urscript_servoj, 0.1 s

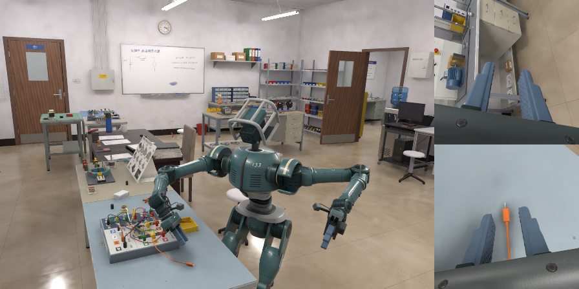R joints 82 26 -85 66 -61 73 -84, 548 -48 115, -15 61 -78, 90 41 15, 30. L joints 76 122 -87 126 -111 10 124, 398 503 233, 94 0 -35, -34 -20 -92, 30. Torso joints 353. Base. Camera 1510 777 846, -80 -55 -23, -57 82 2
servoj([1.4302, 0.4595, -1.4853, 1.1489, -1.0667, 1.2707, -1.4658]) # right
rq_move(186) # right
servoj([1.3346, 2.1238, -1.5156, 2.1931, -1.9363, 0.1829, 2.1709]) # left
rq_move(186) # left
set_torso([0.353])
set_base([0.000, 0.000, 0.0000])

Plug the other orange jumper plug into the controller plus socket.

servoj([1.3197, 0.4024, -1.4623, 1.0267, -0.9895, 1.2622, -1.4667]) # right
servoj([1.3331, 2.1240, -1.5157, 2.1924, -1.9350, 0.1808, 2.1697]) # left
set_base([0.000, 0.000, -0.0001])
